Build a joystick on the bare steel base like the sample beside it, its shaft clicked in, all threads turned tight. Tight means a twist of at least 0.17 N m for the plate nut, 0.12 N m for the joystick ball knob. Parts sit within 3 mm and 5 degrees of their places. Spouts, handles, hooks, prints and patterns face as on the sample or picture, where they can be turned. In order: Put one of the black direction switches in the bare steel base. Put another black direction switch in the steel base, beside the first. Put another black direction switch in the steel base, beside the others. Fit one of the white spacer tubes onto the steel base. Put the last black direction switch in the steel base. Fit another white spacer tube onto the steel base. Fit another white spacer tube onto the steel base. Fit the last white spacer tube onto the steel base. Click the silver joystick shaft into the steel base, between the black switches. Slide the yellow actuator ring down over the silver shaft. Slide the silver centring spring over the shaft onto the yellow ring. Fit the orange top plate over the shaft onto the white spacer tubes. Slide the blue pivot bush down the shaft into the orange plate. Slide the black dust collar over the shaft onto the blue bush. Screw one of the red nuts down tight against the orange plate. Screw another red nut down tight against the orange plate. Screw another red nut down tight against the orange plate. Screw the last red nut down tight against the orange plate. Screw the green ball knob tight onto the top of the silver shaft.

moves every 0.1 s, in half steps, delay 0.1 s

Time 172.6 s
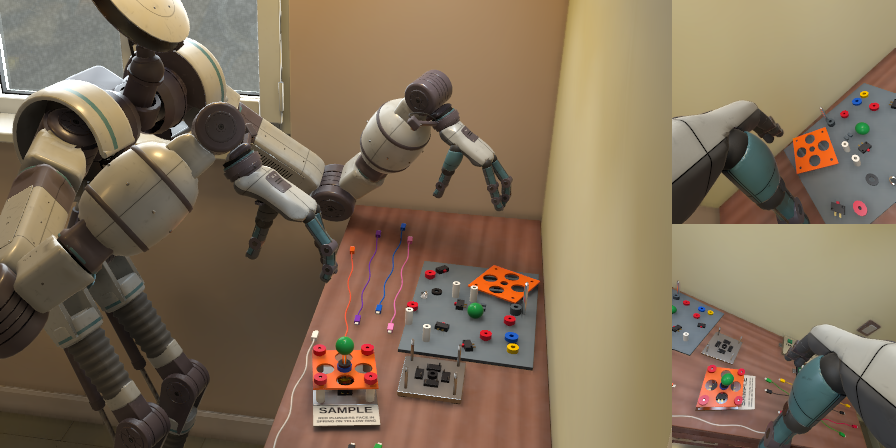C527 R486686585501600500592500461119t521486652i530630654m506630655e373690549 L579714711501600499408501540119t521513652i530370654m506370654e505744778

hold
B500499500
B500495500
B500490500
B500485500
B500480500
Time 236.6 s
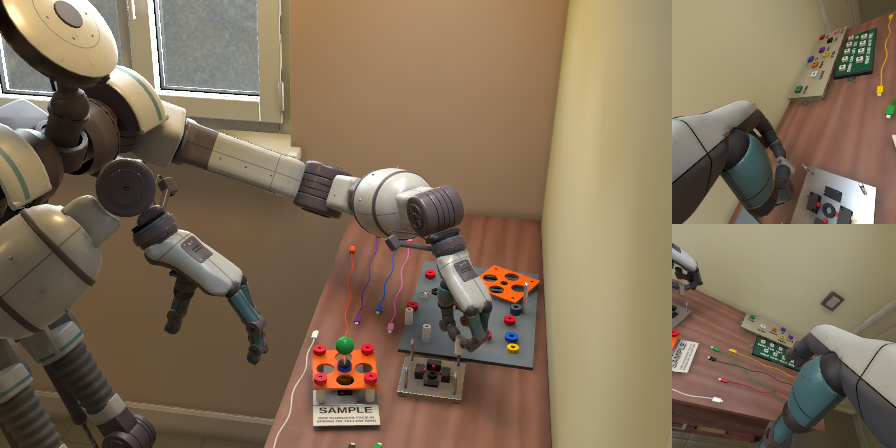C527 R461686527500600500592500461119t521486652i530630654m506630655e348690491 L562737595502600496445504583002t524459633i527429635m509444579e498714717

L499526490
L499520498
L501510502500500500500
hold
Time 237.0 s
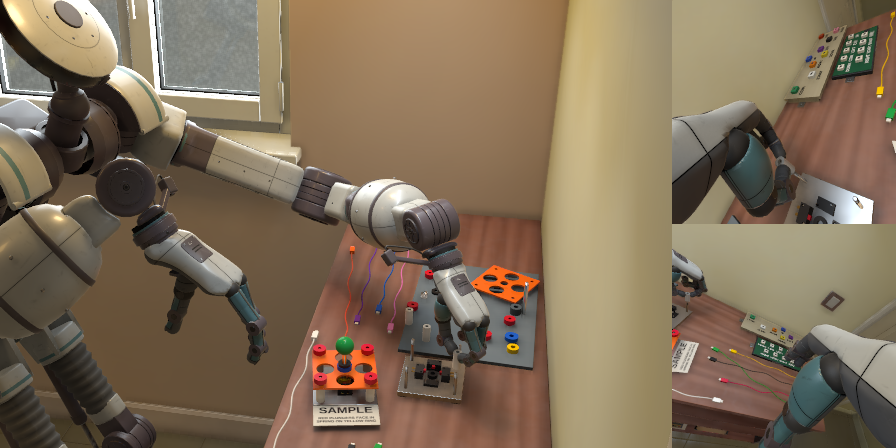C527 R461686527501600500592500461119t521486652i530630654m506630655e348690491 L561741592503600495444505583002t524459633i527429635m509444579e497717715

hold
hold
hold
L500502500
L498504501
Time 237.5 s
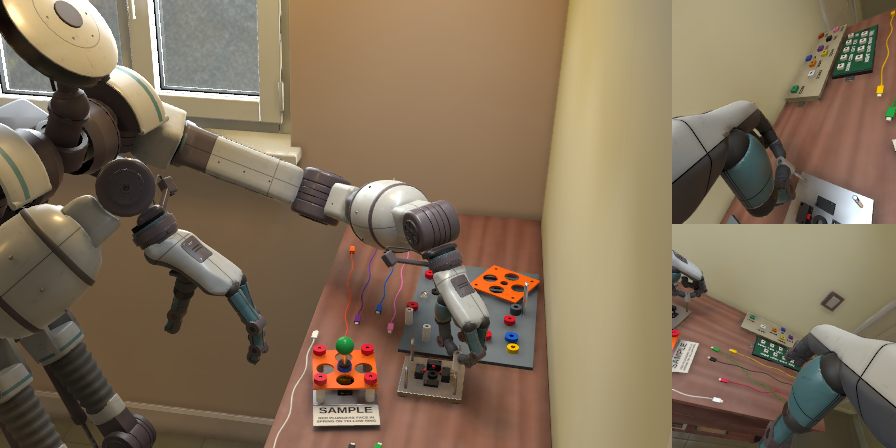C527 R461686527501600500592500461119t521486652i530630654m506630655e348690491 L561742592503600496444505583002t524459633i527429635m509444579e497717715

L498506501
L500508500
L500508500
L500508500
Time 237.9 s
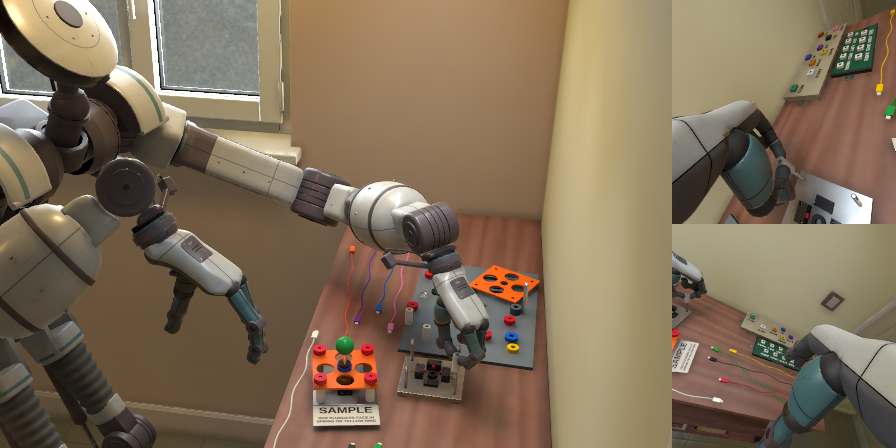C527 R461686527501600500592500461119t521486652i530630654m506630655e348690491 L561743592503600496444505583002t524459633i527429635m509444579e496718715

L500506500
L500506500
L500508500
L500510500
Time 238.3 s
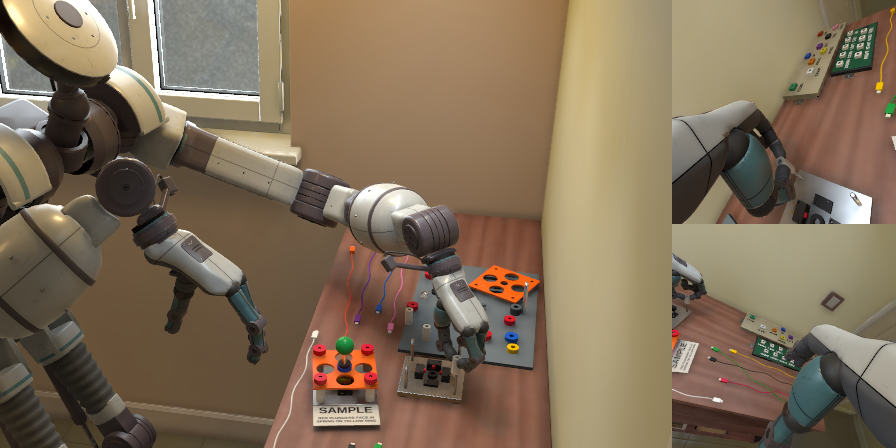C527 R461686527501600500592500461119t521486652i530630654m506630655e348690491 L560744592503600496444505583002t524459633i527429635m509444579e496718715

L500512500
L500514500
L500514500
L500514500
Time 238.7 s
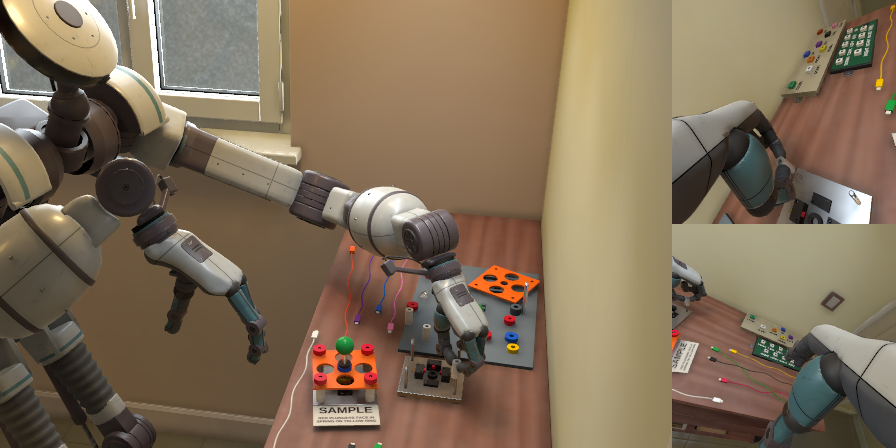C527 R461686527501600500592500461119t521486652i530630654m506630655e348690491 L561747592503600496444505583002t524459633i527429635m509444579e496719715

L500512500
L498512501
L500512500
L500512500
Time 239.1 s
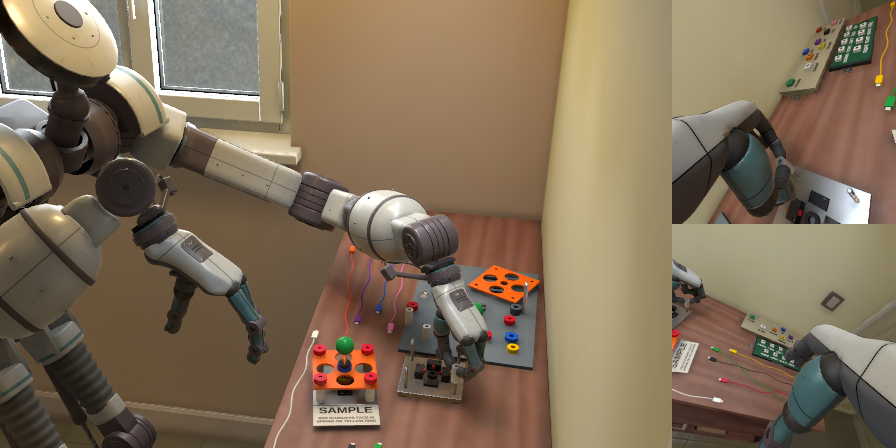C527 R461686527501600500592500461119t521486652i530630654m506630655e348690491 L560749592503600496444505583002t524459633i527429635m509444579e495721715

L500512500
L500512500
L500512500
L500512500
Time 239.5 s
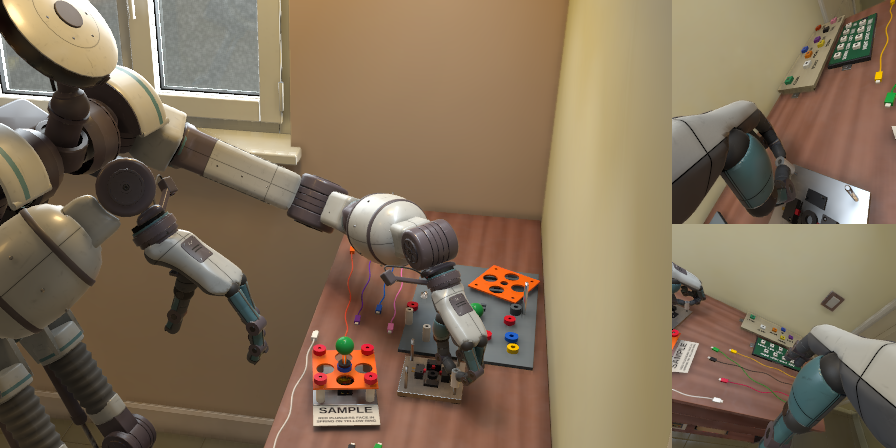C527 R461686527501600500592500461119t521486652i530630654m506630655e348690491 L561752592503600496444505583002t524459633i527429635m509444579e494722715

L500512500
L500514500
L500514500
L500512500
